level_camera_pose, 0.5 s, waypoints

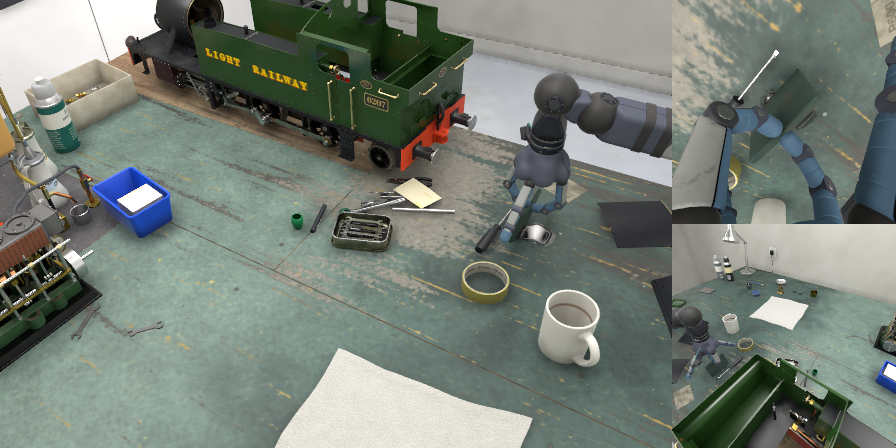R 332 789 898, 0 100 0, 77 1 -64, 2, tips 0 -13 133, 113 0 131, 0 5 133, -113 0 131. Base. Camera 849, -4 67 74, 100 6 0
R583697474500600500577501436002t500500500i500500500m500500500r500500500 B500500500

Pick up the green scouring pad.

R590705469500600500577500436000t500501499m500499499
